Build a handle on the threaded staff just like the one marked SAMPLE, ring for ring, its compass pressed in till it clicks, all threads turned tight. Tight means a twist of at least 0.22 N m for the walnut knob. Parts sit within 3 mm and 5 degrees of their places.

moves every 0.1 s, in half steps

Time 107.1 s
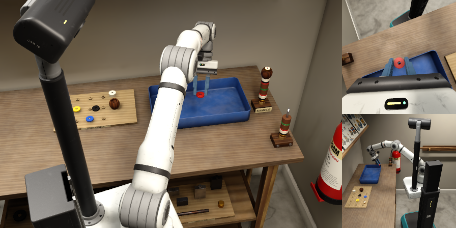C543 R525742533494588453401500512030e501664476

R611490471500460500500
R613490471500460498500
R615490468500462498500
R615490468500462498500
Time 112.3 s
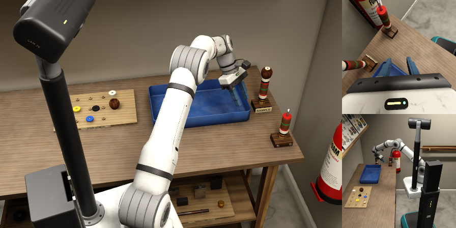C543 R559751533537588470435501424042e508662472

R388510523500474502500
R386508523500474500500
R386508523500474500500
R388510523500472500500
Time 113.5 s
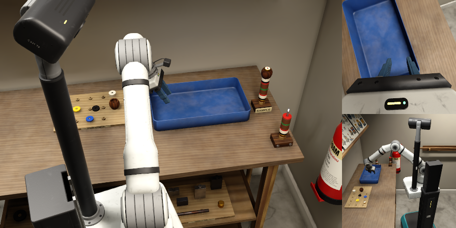C543 R489757548548588496492500400042e470655472

R387510525500470500500
R387510525500470500500
R386508523500472500500
R386510523500474502500
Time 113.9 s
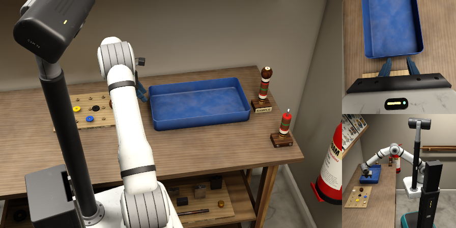C543 R465760553548587506513500401042e458658473

R386510523500474502500
R386510523500474500500
R386510523500476500500
R387510525500478500500
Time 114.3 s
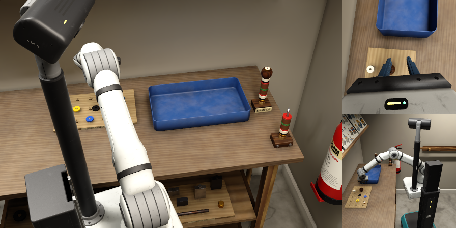C543 R441762558546587514530500405042e446665474

R388510523500478502500
R390516523500480502500
R398524520500482500500
R423544516500486500500
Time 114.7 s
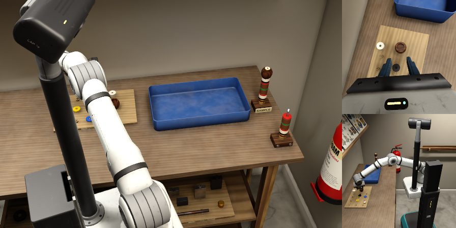C543 R419766563544587520543499410042e435676475

R453560509502492500500
R481556505502496502500
R494542503
R500522500
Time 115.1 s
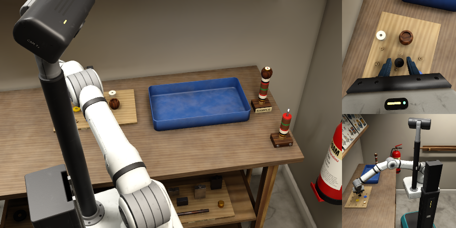C543 R415776564543588522545500411042e431685477

hold
hold
hold
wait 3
R500512502
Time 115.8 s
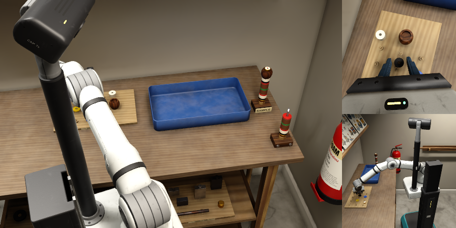C543 R415777564543588522545500411042e431685477

R498524502
R498530502
R500524500
R500514500
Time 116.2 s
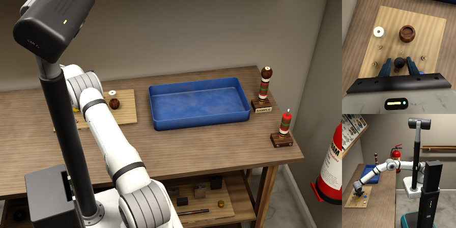C543 R415782564543588522545500411042e430688478

R500506500
hold
R502500500500500498460
R502500500500500498460
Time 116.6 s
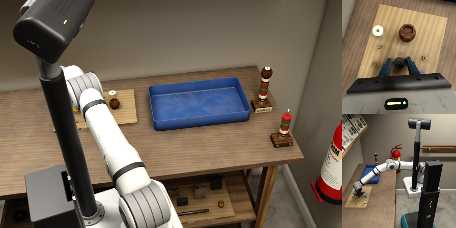C543 R415782564543587522545500411041e430689478

R500500500500500500460
hold
hold
hold
R500484500
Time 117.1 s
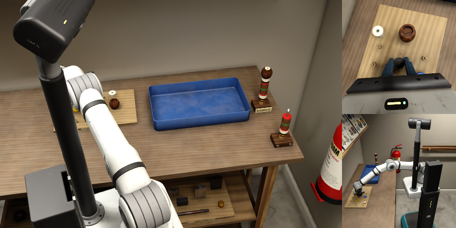C543 R415783564543587522545500411031e430689478

R500466500
R502440498
R506424497498502500500
R519410495498506500500
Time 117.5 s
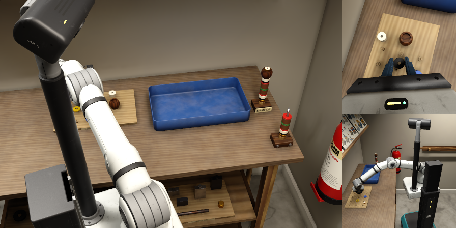C543 R415772564543588522545500411031e431683477

R535412491500508500500
R558422485500508500500
R580438478500508500500
R597458475500510500500
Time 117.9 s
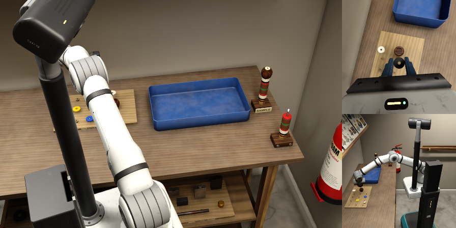C543 R426756561544588519540500408031e438668473

R607474472500512498500
R609484471500512498500
R611488471498512500500
R611488471498512500500
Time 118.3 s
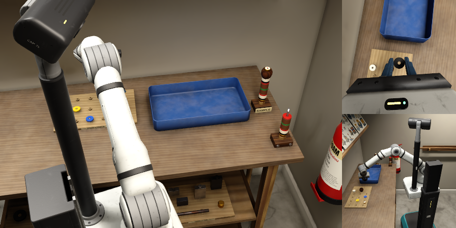C543 R449752555546588516532500405031e450656469

R613488471500512500500
R611488469500512498500
R611488469500514498500
R611488471500514500500
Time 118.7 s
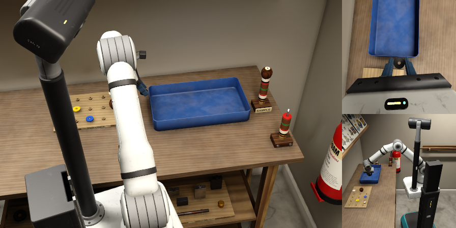C543 R472749549547588511524500403031e461648465

R611488471500514500500
R611486469500514500500
R611488469500514498500
R611488471500514500500
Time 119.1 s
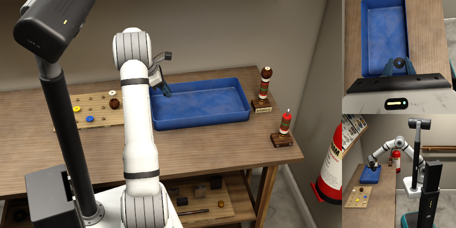C543 R492747543547588507515500401031e472643461

R613488471500514500500
R613486469500514500500
R611488469500514498500
R611488471500514498500
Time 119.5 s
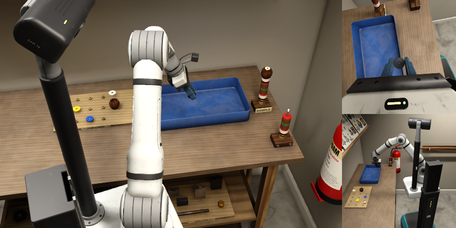C543 R519744536548588502504500400031e483640458

R611488471500514498500
R611486469500514500500
R611488469500512500500
R611488471500512500500
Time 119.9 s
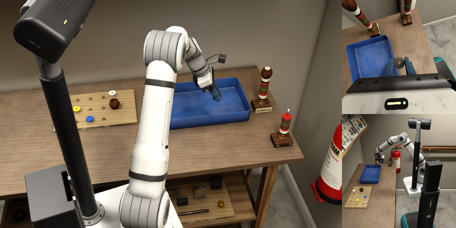C543 R542742530548588497494500400031e493640455

R611488471500512498500
R611488469500512498500
R611488469500512498500
R611488469500512500500
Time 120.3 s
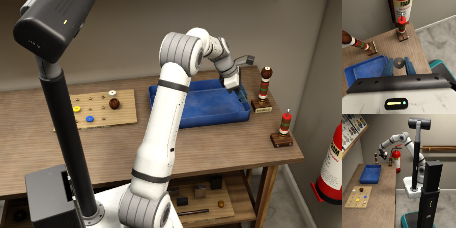C543 R565740523548588493485500401031e504642454

R611488469500510500500
R611486471500508500500
R609486471500508498500
R601492472500508498500
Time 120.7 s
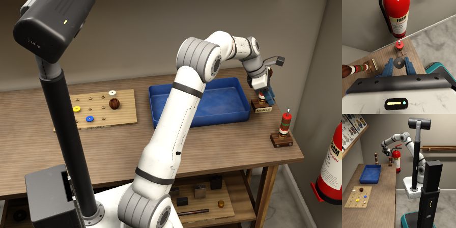C543 R588737517547588490479500402031e515645453

R587500475500506498500
R560510483
R535516491
R514512498500500500500
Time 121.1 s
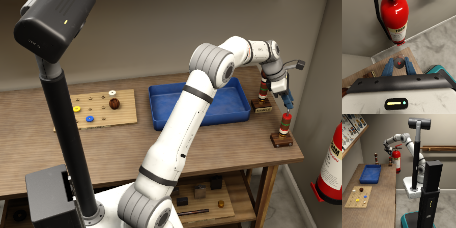C543 R602739513547588488476500403031e522650453

R504504499
hold
hold
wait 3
R500506500
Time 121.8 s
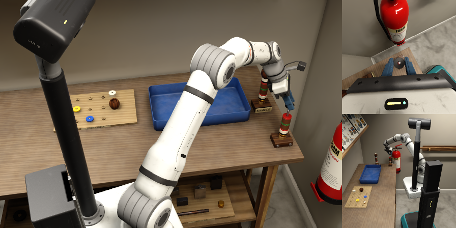C543 R602739513547588488476500403031e522650453

R500514498
R500522498
R500524500500500498500
R500532500
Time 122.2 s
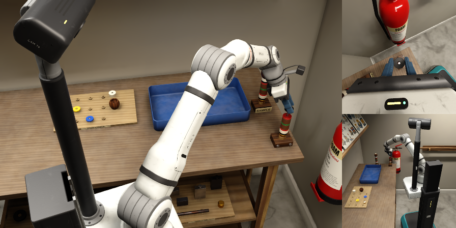C543 R602744513547587488476500403031e523651454

R498536500
R500532500
R500524500502500498500
R500512500
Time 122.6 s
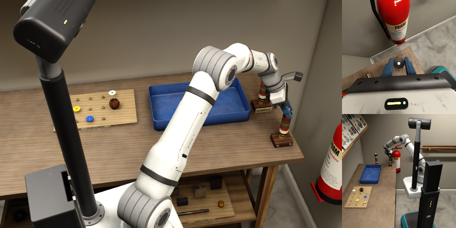C543 R602750513548587489476501403031e524654455

hold
hold
R500500500
hold
R500500500500500500512
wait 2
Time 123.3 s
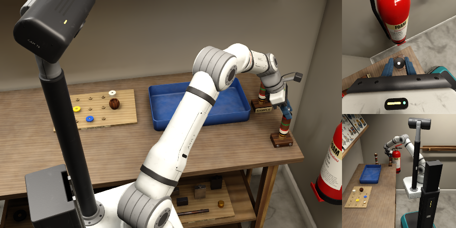C543 R602750513548587489476501403036e524654456

hold
hold
hold
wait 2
R484496502
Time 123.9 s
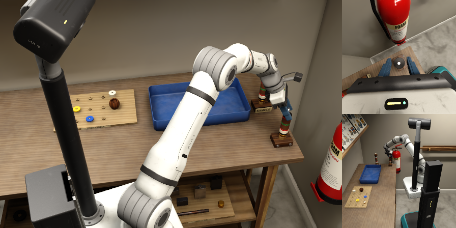C543 R602750513548587489476501403043e524654456

R467494507
R440488515500498500500
R418488523500496500500
R402490531500490500500
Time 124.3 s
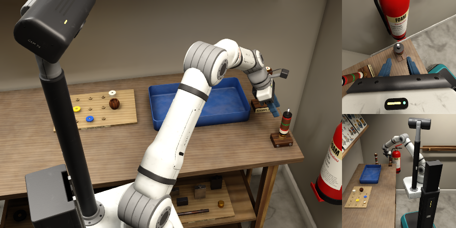C543 R588748517549587490478501402043e518650456

R395498538500486500500
R393504543500482500500
R394510547498480502500
R394510549498478502500
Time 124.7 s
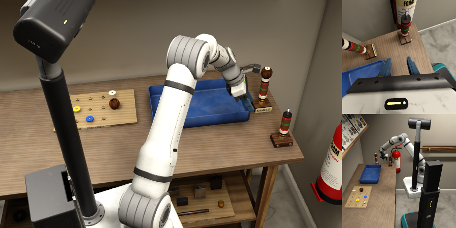C543 R566749526549587496491500400043e507646458

R394512549500478502500
R394512547500476500500
R392510547500474500500
R392510549500474502500
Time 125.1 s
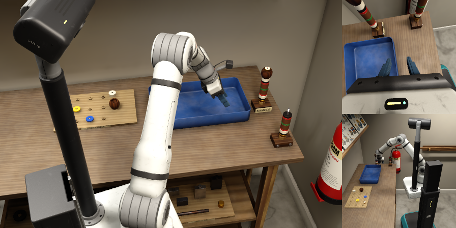C543 R547751535550587503507500400043e496645461

R394510549500474502500
R394512547500474500500
R394512547500472500500
R392512549500472502500
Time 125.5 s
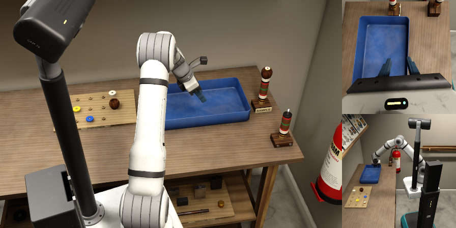C543 R522754546547587514528500404043e486646464

R394512549500470502500
R394512549500470500500
R392510549500472500500
R392510549500472502500
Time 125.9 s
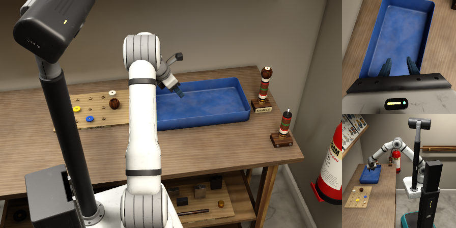C543 R502756555544587522545500411043e477649468

R394510549500472502500
R394512547500472500500
R392512547500472500500
R392510547500474502500
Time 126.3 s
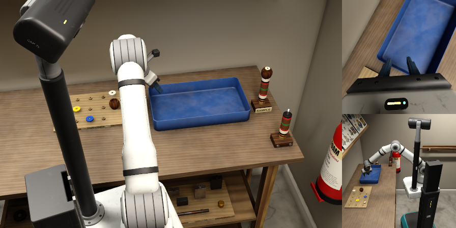C543 R477759566538587531564499423043e467654471

R394510547500474502500
R394512547500476500500
R392512549500476500500
R392510549500478502500
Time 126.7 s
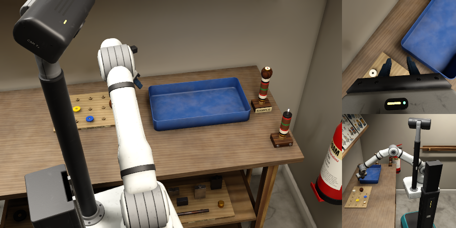C543 R455761576532587536576499435043e457663476

R394510547500478502500
R397514544502480500500
R403522541502482500500
R424542534500486502500
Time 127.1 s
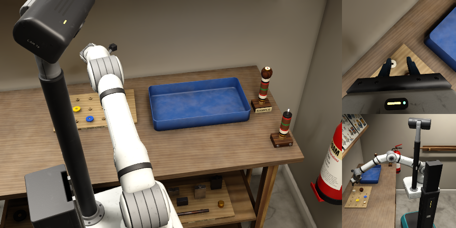C543 R434765585527587541584499446043e448675480

R451558524500492502500
R477558512
R490542503502498500500
R498520500
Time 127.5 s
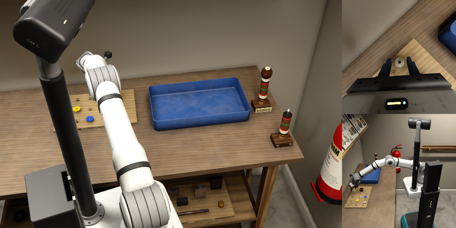C543 R429775588525587541585500448043e444685484

R502508500
hold
hold
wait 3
R500512500
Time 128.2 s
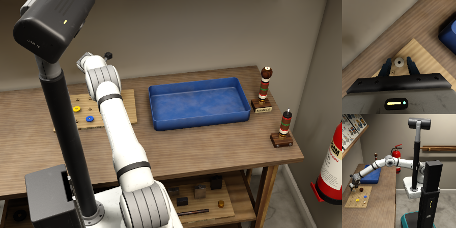C543 R430776588525587542586500448043e444686484

R500526500
R500534500
R500526500
R500516498
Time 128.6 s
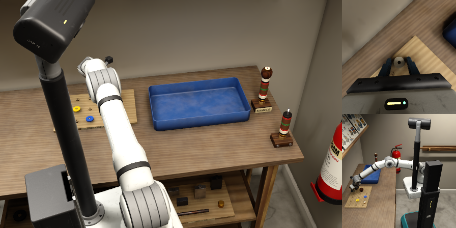C543 R430781588525587542586500448043e443689485

hold
hold
R500498500500500500460
R500498500500500500460
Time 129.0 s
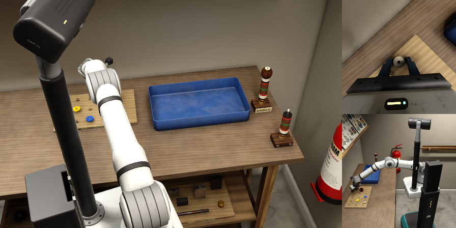C543 R430782587525587542586500448040e443690485

R500500500500500500460
R500500500
hold
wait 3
R500486500
